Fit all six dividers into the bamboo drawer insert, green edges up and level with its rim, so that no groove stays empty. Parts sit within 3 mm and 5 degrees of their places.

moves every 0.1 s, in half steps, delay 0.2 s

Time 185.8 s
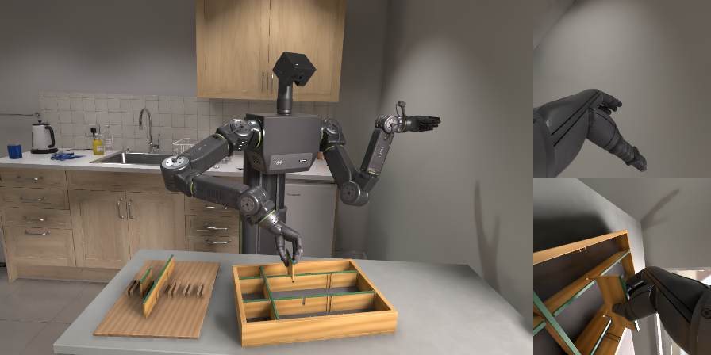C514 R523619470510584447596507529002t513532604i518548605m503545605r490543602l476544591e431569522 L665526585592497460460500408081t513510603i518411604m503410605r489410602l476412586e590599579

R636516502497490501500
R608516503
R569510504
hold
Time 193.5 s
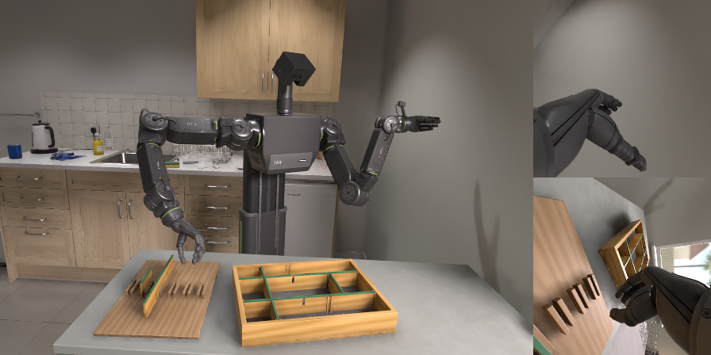C514 R446621472501584446599505509017t513524605i518554605m504554605r490554602l477557591e405538548 L665526585592497460460501408081t513510603i518411604m503410605r489410602l476412586e590599579

R433524506
R466514504
hold
hold
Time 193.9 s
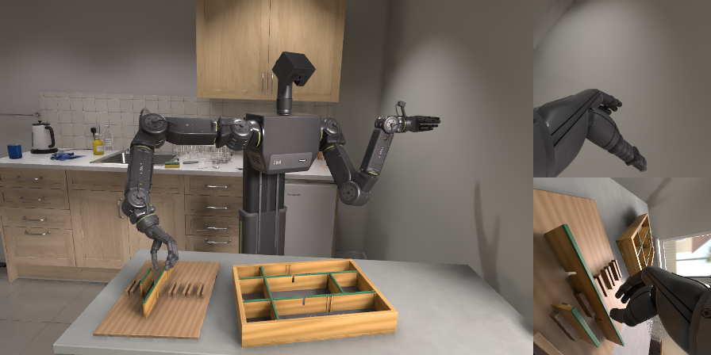C514 R429626473498585447600505505017t513524605i518554605m504554605r490554602l477557591e404539550 L665526585592497460460501408081t513510603i518411604m503410605r489410602l476412586e590599579

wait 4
R503496504
hold
hold
hold
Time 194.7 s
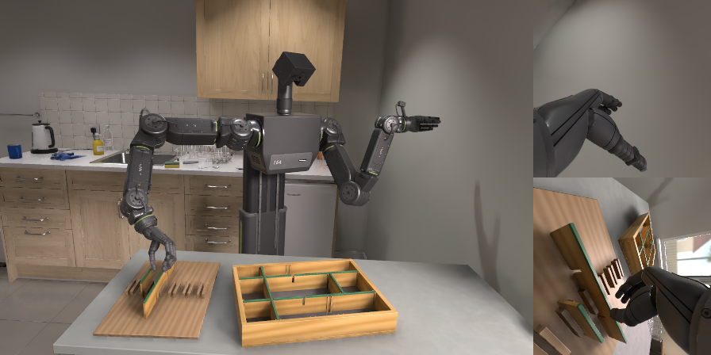C514 R428626473498585447600506505017t513524605i518554605m504554605r490554602l477557591e404539549 L665526585592497460460501408081t513510603i518411604m503410605r489410602l476412586e590599579

R501514503
R500530500
R502544501
R499548502500502500500
R501544503
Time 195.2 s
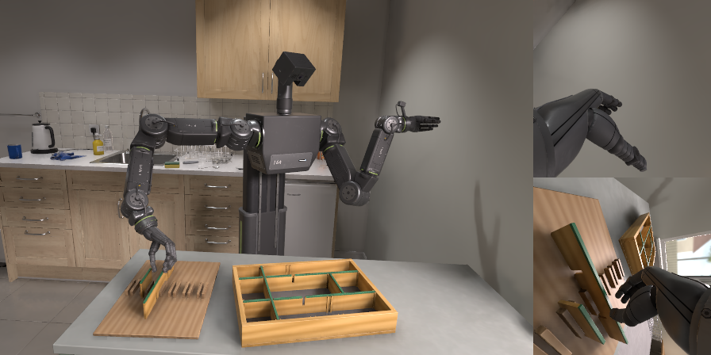C514 R429628473498585447600506505017t513524605i518554605m504554605r490554602l477557591e405540549 L665526585592497460460500408081t513510603i518411604m503410605r489410602l476412586e590599579

R501536503
R501524503
R501514503
hold
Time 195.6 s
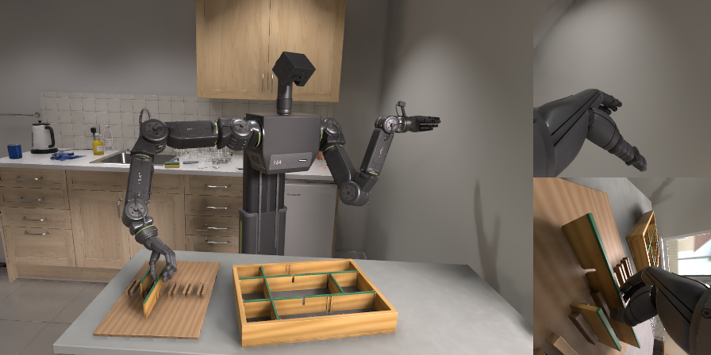C514 R428635473498585447600506505017t513524605i518554605m504554605r490554602l477557591e406544546 L665526585592497460460501408081t513510603i518411604m503410605r489410602l476412586e590599579

hold
hold
Rt500504500i499497500m500497500r500497500l500497500
Rt500506500i499495500m500495500r500495500l500495500
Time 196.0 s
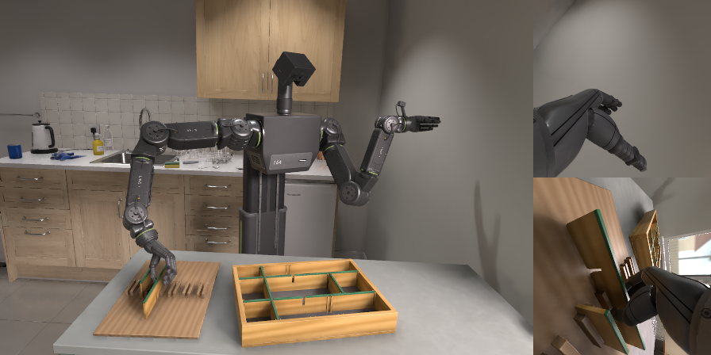C514 R428637473497585447600506504017t513524605i518554605m504554605r490554602l477557591e406545545 L665526585592497460460501408081t513510603i518411604m503410605r489410602l476412586e590599579

Ri500495500r500495500
Rt500505500i500495500m500495500r500495500l500495500
Rt500505500i500499500m499495500r500495500l500496500
Rt500505500m499495500r500495500l500495500
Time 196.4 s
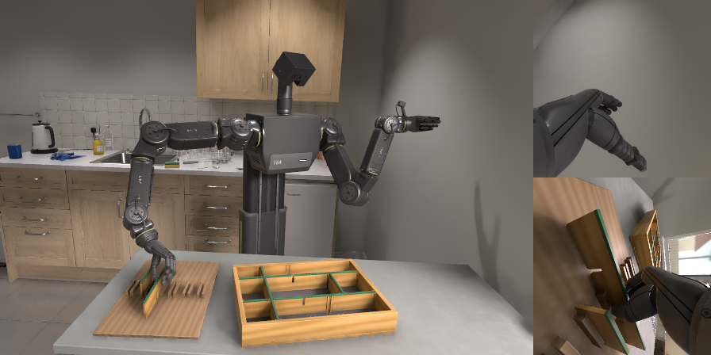C514 R429637473497585447600506504008t513530605i518550606m504549605r490550602l477552591e406545545 L665526585592497460460501408081t513510603i518411604m503410605r489410602l476412586e590599579

Rt500501500m500495500r500495500l500495500
Rt500505498i500494499m500499499r500495500l500495500
R501492503t500508497i500493498r500497500
R501482503t500510497i500492498m500499499r500499499l500497500
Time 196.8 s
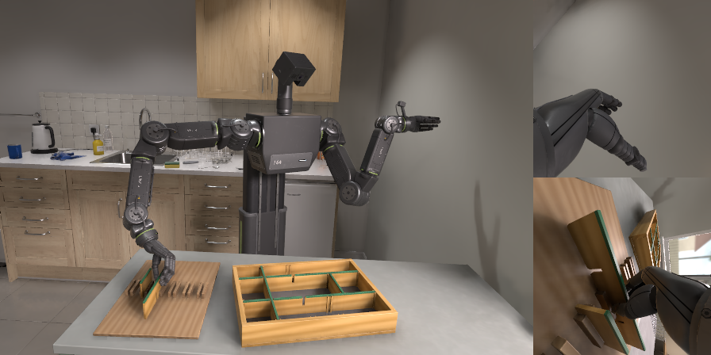C514 R428637473497585447600506504004t513531605i518550606m503545606r490544603l476546592e406545545 L665526585592497460460501408081t513510603i518411604m503410605r489410602l476412586e590599579

R499466502r500498499
R501446503m501497499
R501428503i500497499
R503422504r501497499
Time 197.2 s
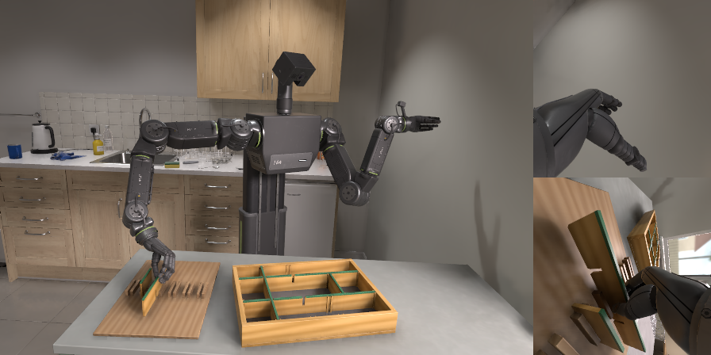C514 R428635473497585447600506504001t513532605i518546605m503546606r489544603l476542592e406544546 L665526585592497460460501408081t513510603i518411604m503410605r489410602l476412586e590599579

R501424503m500498499
R501440503
R501456503
R501474503
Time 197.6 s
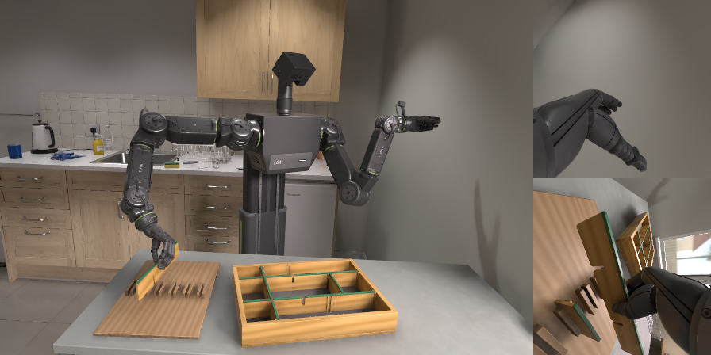C514 R428624473497585447600506504001t513533605i518547606m504545605r490542603l476542592e404538550 L665526585592497460460500408081t513510603i518411604m503410605r489410602l476412586e590599579

hold
hold
R501496503
hold
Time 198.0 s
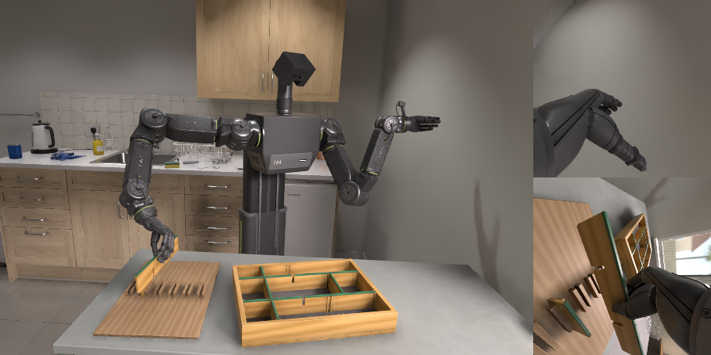C514 R428619473497585447600506504001t513533605i518547606m504545605r490542603l476542592e404535552 L665526585592497460460501408081t513510603i518411604m503410605r489410602l476412586e590599579

hold
R525494500500498500500
R554490498500494500500
R593488492499490502500
R622486490499488502500
R645486487499486502500
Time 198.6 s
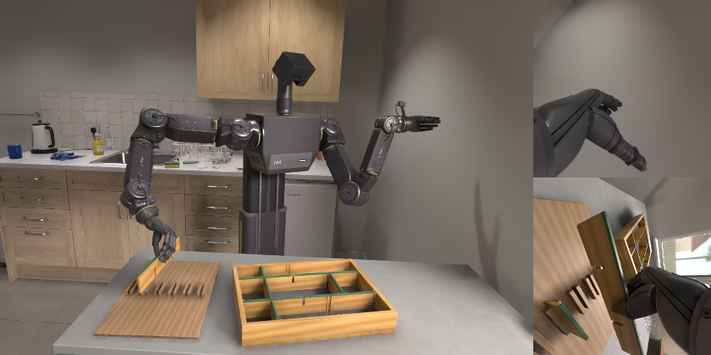C514 R431619473498585447600506505001t513533605i518547606m504545605r490542603l476542592e404535551 L665526585592497460460501408081t513510603i518411604m503410605r489410602l476412586e590599579

R656486486497486501500
R663488487498486499500
R665492487498486499500
R665494487498486499500
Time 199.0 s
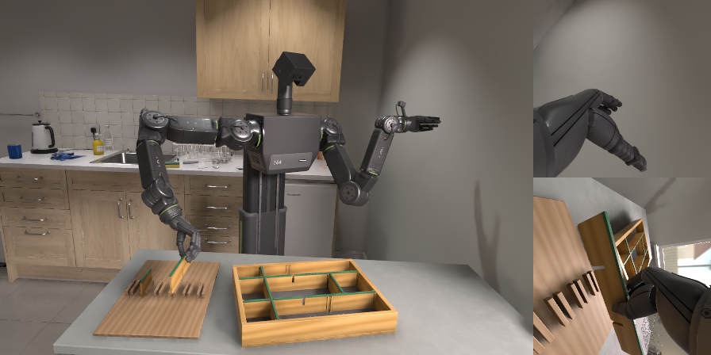C514 R451617470500585447599507512001t513533605i518548606m504545605r490542603l476542592e406537546 L665526585592497460460501408081t513510603i518411604m503410605r489410602l476412586e590599579

R664496486497486501500
R665498484497486501500e558600432
R665500484497486501500
R666502485497486501500
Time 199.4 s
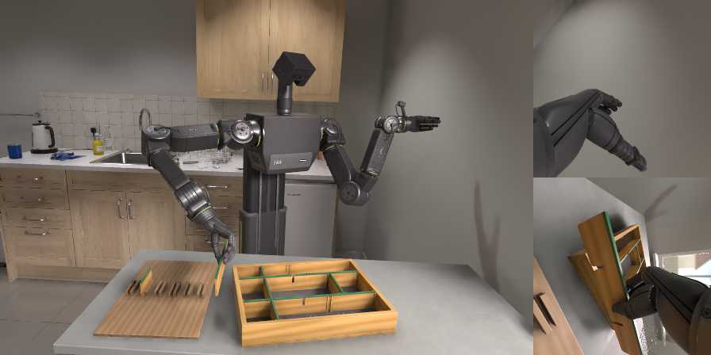C514 R476617468504585447598507520001t513533605i518548606m504545605r490542603l476542592e410549538 L665526585592497460460501408081t513510603i518411604m503410605r489410602l476412586e590599579

R664506486499486502500
R658512487499486502500
R648514489497486501500
R626516492497488501500
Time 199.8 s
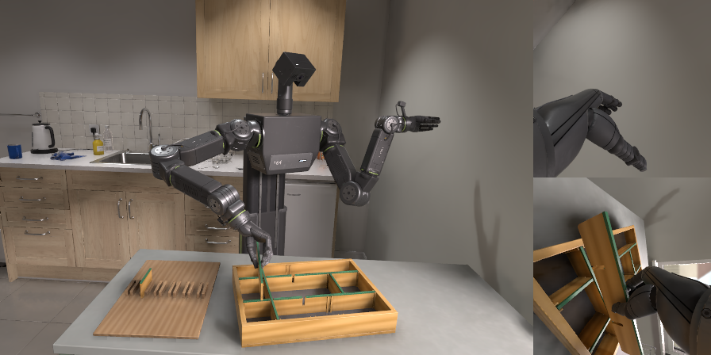C514 R501618465508585448596508527001t513533605i518548606m504545605r490542603l476542592e422563527 L665526585592497460460501408081t513510603i518411604m503410605r489410602l476412586e591599579

R600516496497490501500
R563512498
hold
hold
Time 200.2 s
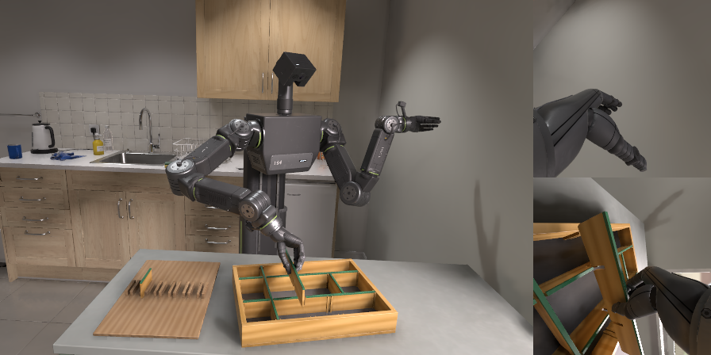C514 R522620463510585448594509533001t513533605i518548606m504545605r490542603l476542592e437572519 L665526585592497460460500408081t513510603i518411604m503410605r489410602l476412586e591599579

hold
R501498503
hold
hold
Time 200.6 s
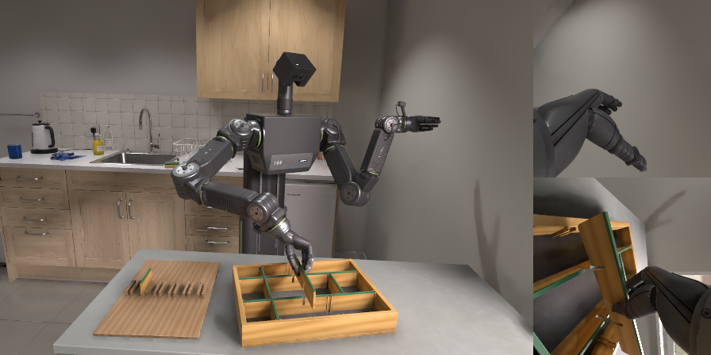C514 R526621463511584447593509535001t513533605i518548606m504545605r490542603l476542592e440574518 L665526585592497460460500408081t513510603i518411604m503410605r489410602l476412586e591599579

R499502502t498508497i499495498r500499499
R497506501500498500500
R497510501
R497512501
R499512502
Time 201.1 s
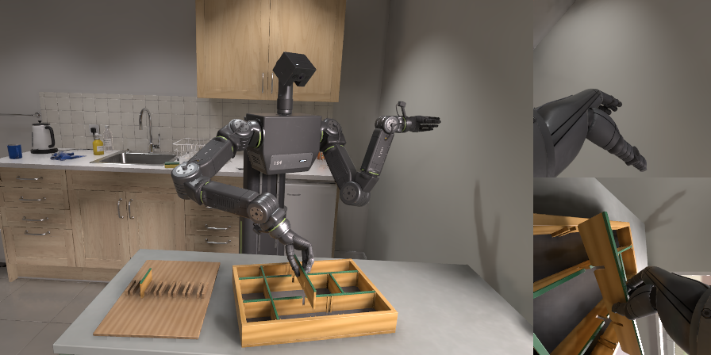C514 R526622463511584447593509535001t513533605i518547606m504545605r490542602l476542592e440574518 L665526585592497460460501408081t513510603i518411604m503410605r489410602l476412586e591599579

R501512503
R501512503
R501510503499500502500
R501510503502500501500
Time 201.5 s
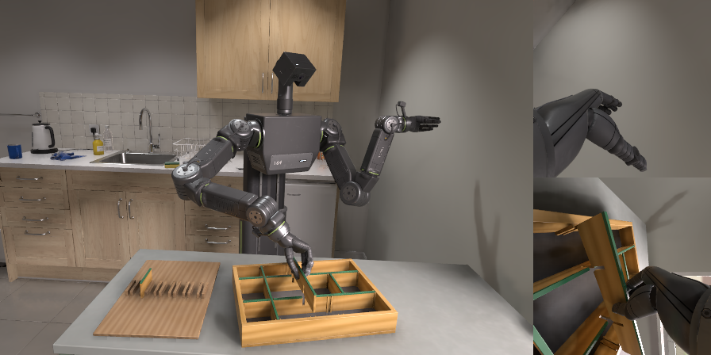C514 R526624462512584448593509535001t513533605i517547606m504545605r490542602l476542592e441575518 L665526585592497460460501408081t513510603i518411604m503410605r489410602l476412586e591599579

R501508503503500502500
R500508500
R500508500506500501500
hold
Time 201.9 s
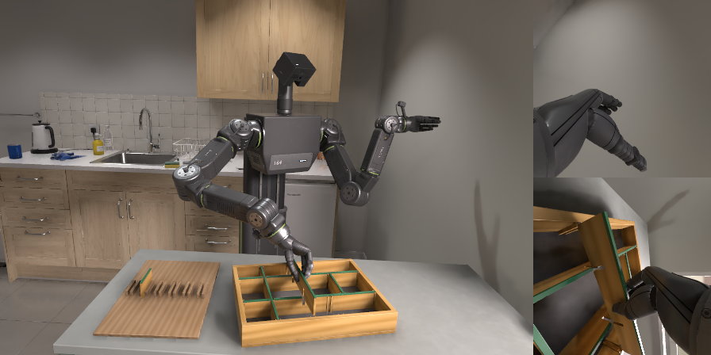C514 R526626462511585448593510536001t513533605i517547606m504545605r490542602l476542592e441575518 L665526585592497460460500408081t513510603i518411604m503410605r489410602l476412586e591599579

hold
hold
hold
R501500503
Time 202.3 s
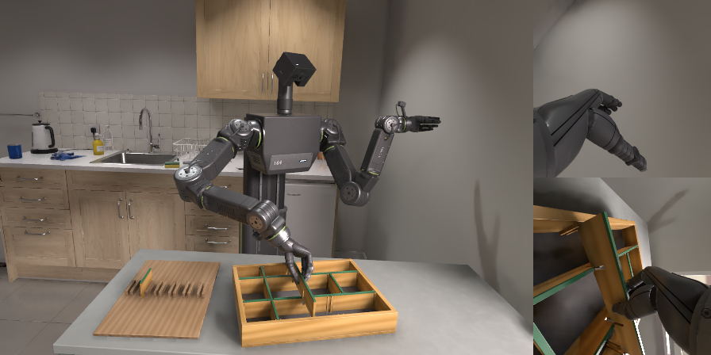C514 R526627462511586451593509536001t513533605i517547605m504545605r490542602l476542592e442576518 L665526585592497460460501408081t513510603i518411604m503410605r489410602l476412586e591599579

R501502503
R501510503502500501500
R498520503
R498530503
R501536503
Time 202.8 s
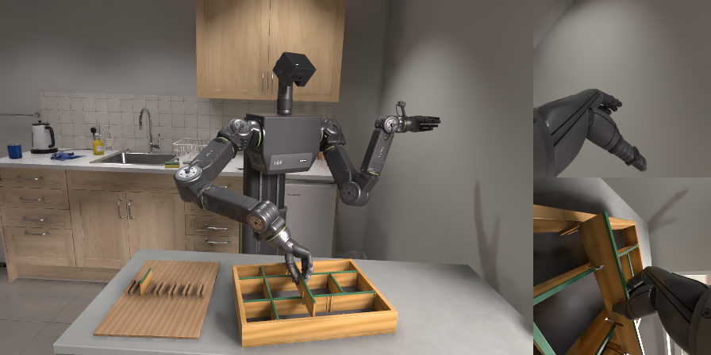C514 R526628462511586451593509536001t513533605i517547605m504545605r490542602l476542592e443576518 L665526585592497460460500408081t513510603i518411604m503410605r489410602l476412586e591599579

R501538503
R501536503
R499530502
R501520503t499506498i500497499m500499499r500499500
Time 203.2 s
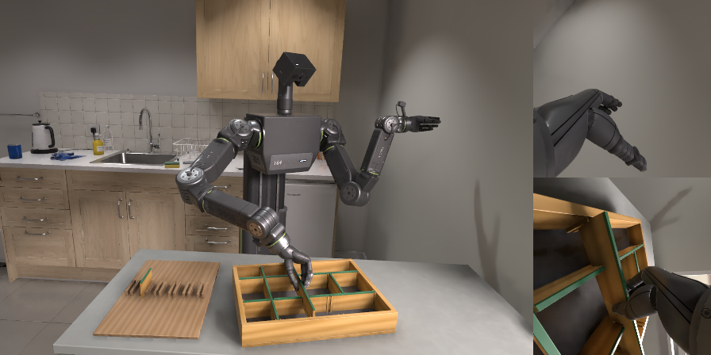C514 R526633462510587451593509536001t513533605i517547605m504545605r490542602l476542592e444578518 L665526585592497460460501408081t513510603i518411604m503410605r489410602l476412586e591599579

R501510503t500502500i500499500m500499500r500499500
Rt500499500i500501500m500501500r500501500l500501500
Rt500499500i500501500r500502500l500502500
R499500502t500498500i500502500m500502500r500503500l500503500
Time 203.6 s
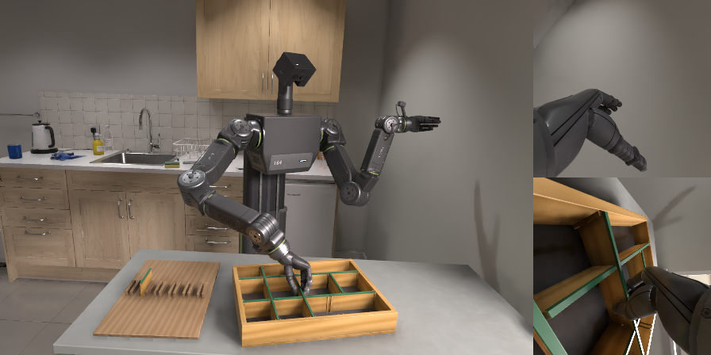C514 R526637462510587451593509536002t513532605i518548606m504545605r490542602l476542592e445580519 L665526585592497460460500408081t513510603i518411604m503410605r489410602l476412586e591599579

Rt500498500i500503500m500503500r500503500l500503500
Rt500494500i500505500m500507500r500507500l500507500
Rm500507500r500510500l500508500
Rr500508500l500507500
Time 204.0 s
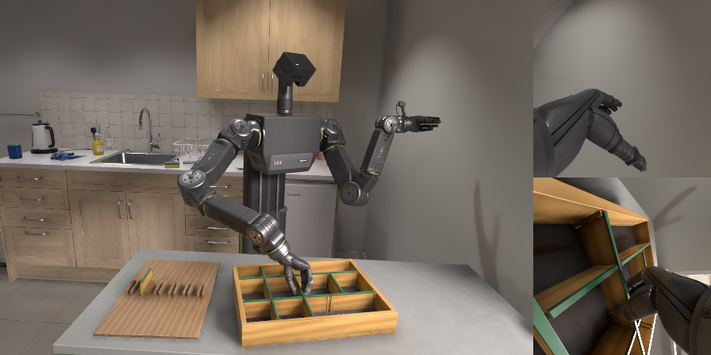C514 R526637462510587451593509536007t513530605i518551606m503548605r490546602l477545591e445580519 L665526585592497460460501408081t513510603i518411604m503410605r489410602l476412586e591599579

Rl500506500
Rl500504500
hold
hold
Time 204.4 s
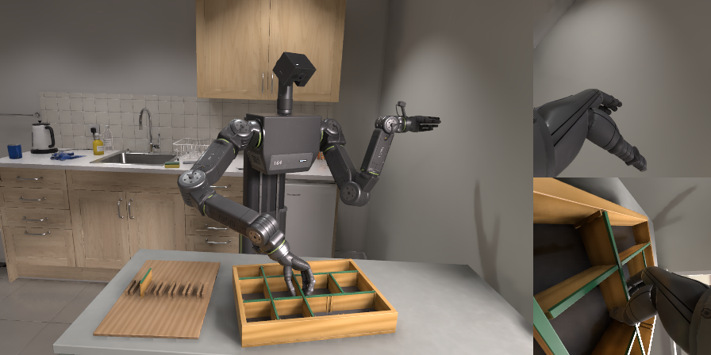C514 R526637462510587451593509536017t513525605i518554606m503554605r490554602l477555592e445580519 L665526585592497460460500408081t513510603i518411604m503410605r489410602l476412586e591599579

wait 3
R501470503
R494444503
R462422506498504499500
R422418512498506499500
R381430516499510497500
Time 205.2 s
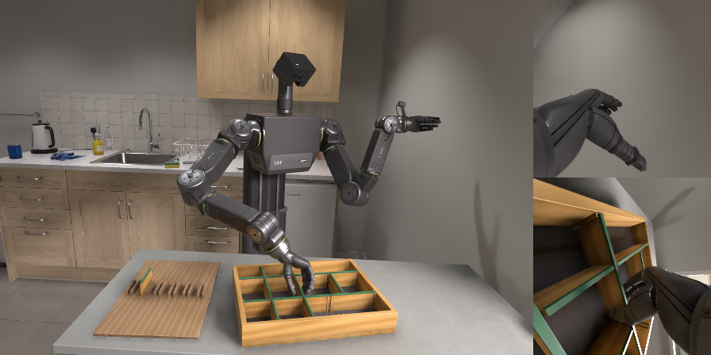C514 R526634462510587451593509536017t513525605i518554606m503554605r490555602l477556592e444579518 L665526585592497460460501408081t513510603i518411604m503410605r489410602l476412586e591599579

R351446518499512497500i500497499
R334462520499514497500
R329472519498514499500
R326480520500514500500
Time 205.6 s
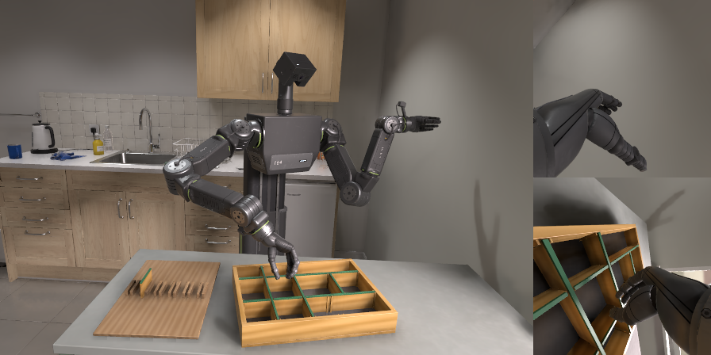C514 R511623464509586450594508532017t513525605i518554606m503554605r490555602l477556592e430570523 L665526585592497460460500408081t513510603i518411604m503410605r489410602l476412586e591599579

R326486520500514500500t499500499
R326490520500514500500
R325494519498514499500
R323500518498516499500
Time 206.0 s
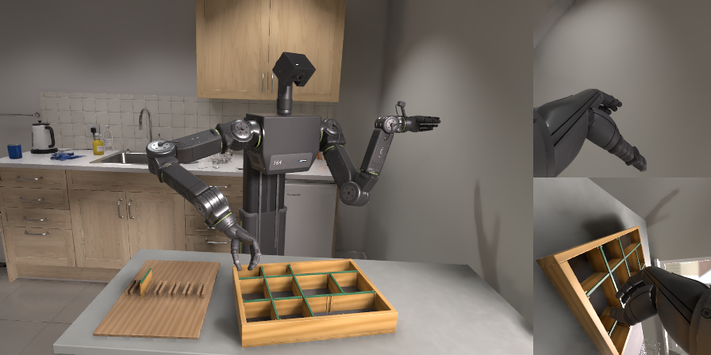C514 R485620467506586449597507525017t513525605i518554605m503554605r490555602l477556592e414557534 L665526585592497460460501408081t513510603i518411604m503410605r489410602l476412586e591599579

R324504517498516499500e473424549
R324510517498516499500e479450541
R326514517498516499500e482468540
R331522520498516499500
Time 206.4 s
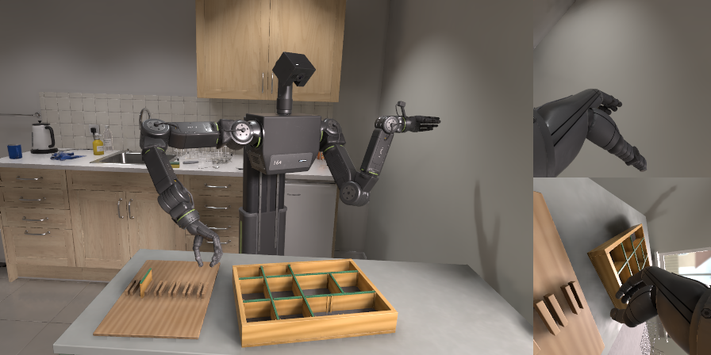C514 R458620469503586448598507517017t512525604i518554605m503554605r490555602l477556592e407541543 L665526585592497460460501408081t513510603i518411604m503410605r489410602l476412586e591599579

R341526519497514501500
R365528517497512501500
R396526513497508501500
R435518510497506501500
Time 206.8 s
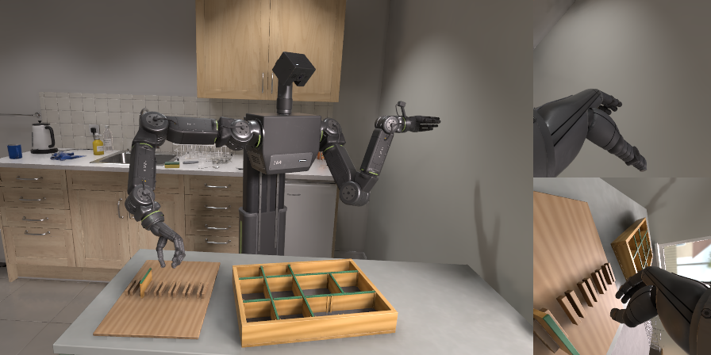C514 R432623472500585448599505509017t512525604i518554605m503554605r490555602l477556592e405537548 L665526585592497460460501408081t513510603i518411604m503410605r489410602l476412586e590599579

R467510507
hold
hold
hold
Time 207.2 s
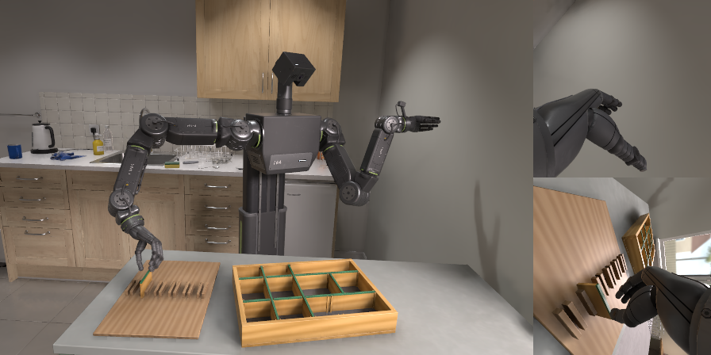C514 R419627473498584447600505506017t512525604i518554605m503554605r490555602l477556592e405539548 L665526585592497460460501408081t513510603i518411604m503410605r489410602l476412586e591599579

hold
R501512503502500501500
R501526503
R501540503
R502546501
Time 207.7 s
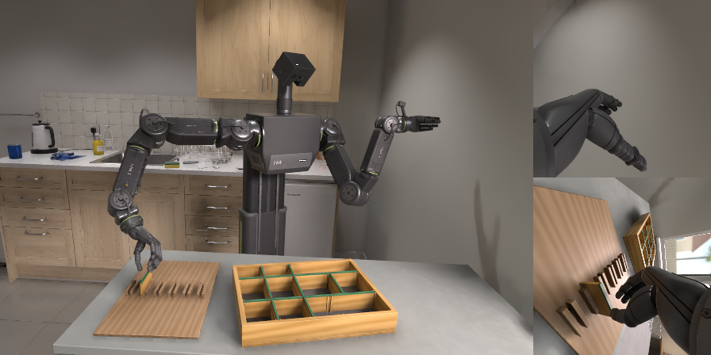C514 R418627473498585447600506505017t512525604i518554605m503554605r490555602l477556592e405539548 L665526585592497460460501408081t513510603i518411604m503410605r489410602l476412586e591599579

R501544503
R503536504
R501524503
R503514504
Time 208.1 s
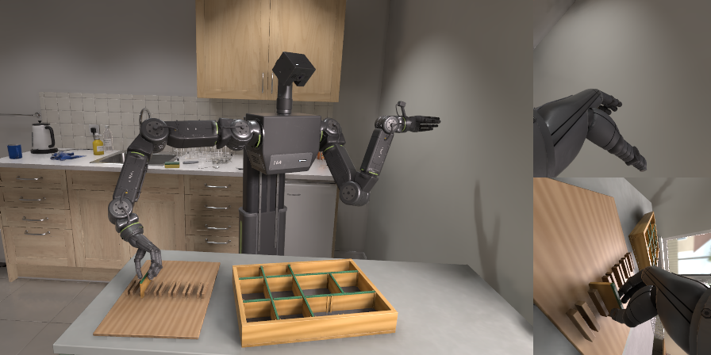C514 R418634473498585447600506505017t512525604i518554605m503554605r490555602l477556592e406543545 L665526585592497460460501408081t513510603i518411604m503410605r489410602l476412586e591599579

hold
R501502503
hold
Rt500502500i500497500m500497500r500497500l500497500
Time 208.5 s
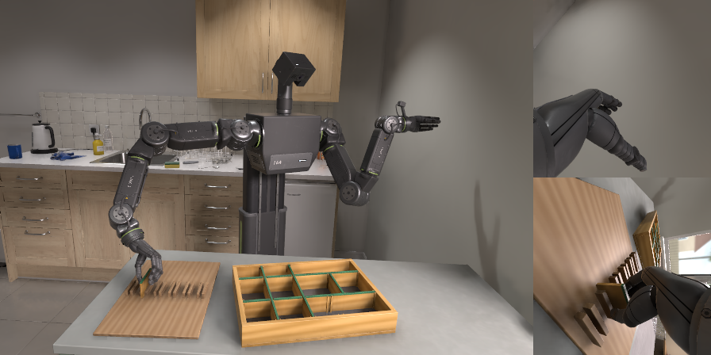C514 R418637473498585447600506505017t512525604i518554605m503554605r490555602l477556592e407545544 L665526585592497460460501408081t513510603i518411604m503410605r489410602l476412586e591599579

Rt500504500i500495500m500495500r500495500l500495500
Ri500495500m500495500r500495500
Rt500504501i500494500m500494500r500494500l500495500
Rt500503501i500499500m500494500r500494500l500495500
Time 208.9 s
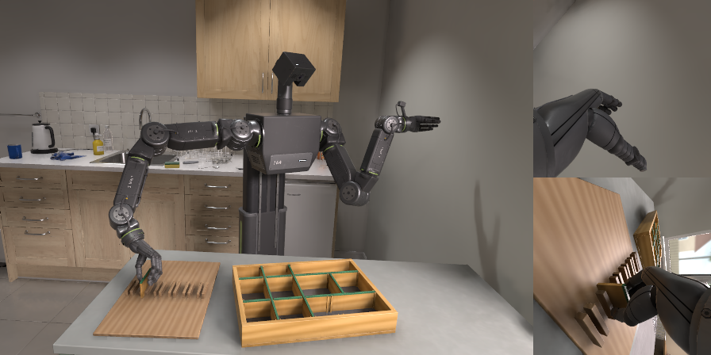C514 R418637473498585447600506505011t512527604i518551606m503551606r490551602l477553592e407546544 L665526585592497460460501408081t513510603i518411604m503410605r489410602l476412586e591599579

Rt500504500i500500499m500494500r500494500l500495500
Rt500506500m500495500r500495500l500495500
Rt500504499i500497499m500499499r500496500l500495500
Rt501507498i500493499m500498498
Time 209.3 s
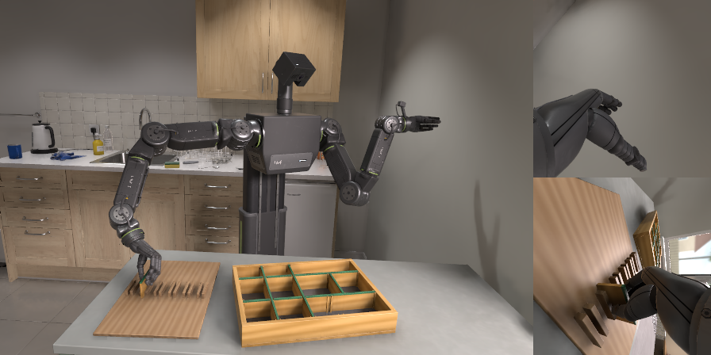C514 R418637473498585447600506505005t512530605i518551606m503545606r489544603l477547592e407546544 L665526585592497460460501408081t513510603i518411604m503410605r489410602l476412586e590599579

Rt501507497m500497498r500498499
Ri500493498r500497499
R499498502i500494498
R498494503r501497499
